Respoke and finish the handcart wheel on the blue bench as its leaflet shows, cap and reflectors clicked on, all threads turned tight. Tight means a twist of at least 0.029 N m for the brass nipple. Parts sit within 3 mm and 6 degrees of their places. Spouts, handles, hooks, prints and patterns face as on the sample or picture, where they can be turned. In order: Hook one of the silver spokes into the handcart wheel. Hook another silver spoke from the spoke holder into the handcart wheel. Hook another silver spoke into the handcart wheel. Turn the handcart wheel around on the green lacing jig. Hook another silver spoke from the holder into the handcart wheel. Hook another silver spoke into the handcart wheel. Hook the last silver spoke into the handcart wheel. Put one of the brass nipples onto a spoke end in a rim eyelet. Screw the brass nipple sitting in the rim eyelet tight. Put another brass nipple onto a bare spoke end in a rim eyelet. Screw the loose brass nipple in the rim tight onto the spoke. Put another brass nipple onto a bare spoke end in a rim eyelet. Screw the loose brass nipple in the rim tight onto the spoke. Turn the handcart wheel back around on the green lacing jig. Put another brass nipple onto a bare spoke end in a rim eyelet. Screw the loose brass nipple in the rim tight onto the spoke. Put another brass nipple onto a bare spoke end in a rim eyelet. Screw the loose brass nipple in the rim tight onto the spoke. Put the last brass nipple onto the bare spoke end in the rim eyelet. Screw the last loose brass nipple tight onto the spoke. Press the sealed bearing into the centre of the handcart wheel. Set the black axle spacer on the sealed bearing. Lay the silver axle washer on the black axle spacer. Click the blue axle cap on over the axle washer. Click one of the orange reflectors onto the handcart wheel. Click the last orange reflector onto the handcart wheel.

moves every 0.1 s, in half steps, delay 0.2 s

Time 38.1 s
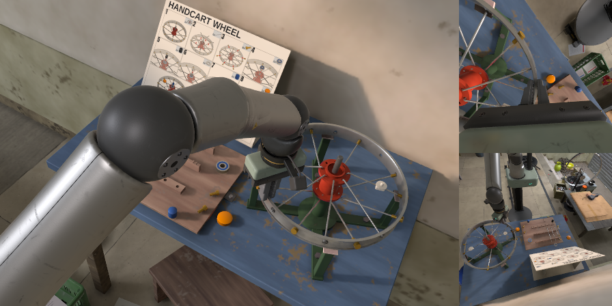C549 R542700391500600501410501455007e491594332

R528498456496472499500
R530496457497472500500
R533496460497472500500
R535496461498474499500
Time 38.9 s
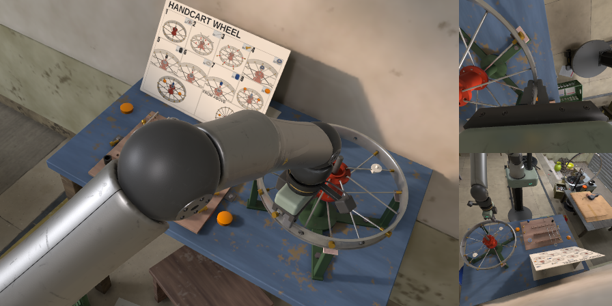C549 R553700376499600501440500420007e498595321

R546496473497472497500
R545496477498474499500
R538496482500478497500
R530496486498484496500
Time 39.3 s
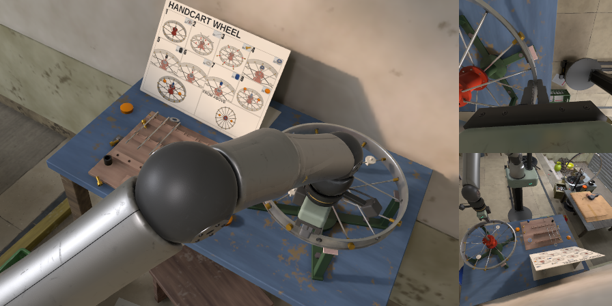C549 R562700371499600500461500408007e503598317

R519496490
R511496493498500499500
hold
hold
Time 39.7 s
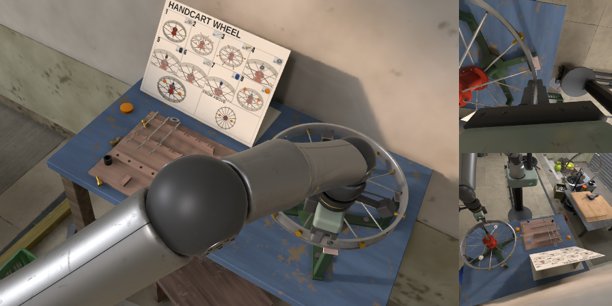C549 R566700369499600501471500404007e506601315

R500500500500500500500
hold
hold
hold
R501500498500500500517
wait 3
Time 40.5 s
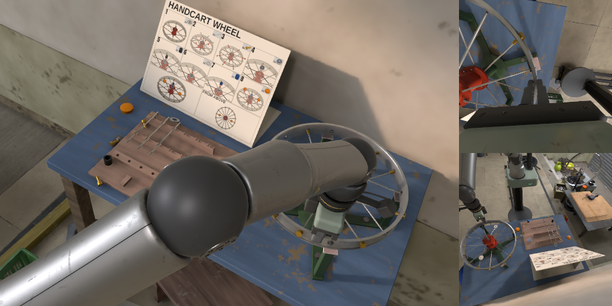C549 R566700369499600501472501404012e506601315

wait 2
R501492498498502499500
R504482498498504499500
R500472503498506499500
R492464509500512500500
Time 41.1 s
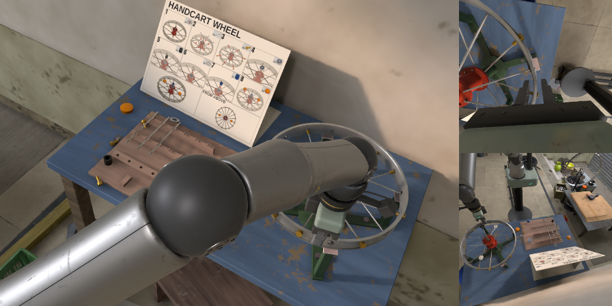C549 R566699368500600500471500404024e506600315

R480456525500524500500
R470452537500536500500
R458460551499552502500
R450468565500564500500
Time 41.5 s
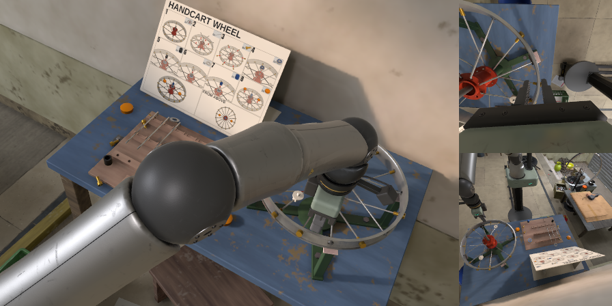C549 R563690372500600500457500410024e502597316

R445482571498570499500
R440492573500572500500
R440506573500570500500
R443516570500568500500
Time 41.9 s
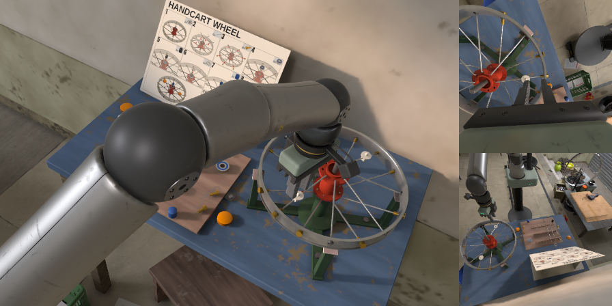C549 R552684387500600500420500440024e495593325

R452524562500558500500
R464530548500546500500
R475528531500530500500
R485522519500516500500
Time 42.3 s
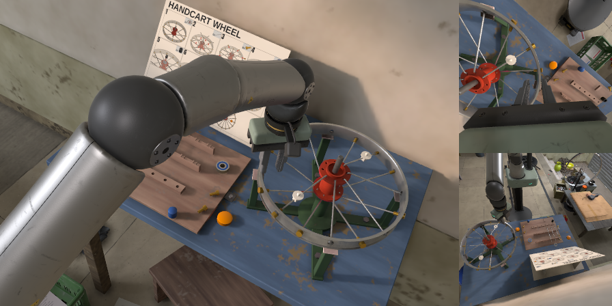C549 R541688401500600500401500484024e488594336

R495512506
hold
hold
R500510500
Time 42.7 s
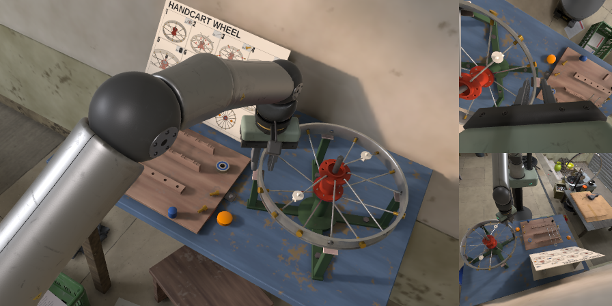C549 R538692405500600499400500495024e487597340

R500522500
R500528500
R500528500
R500522500
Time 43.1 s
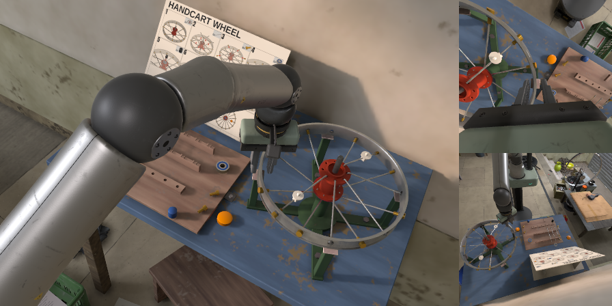C549 R538695405500600500400500495024e488598341

R500512500
R500506500
R500502500
hold
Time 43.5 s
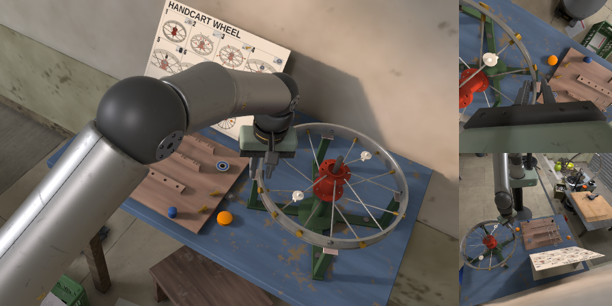C549 R538699405500600500400500495024e489599342

R500498500502500501476
hold
hold
hold
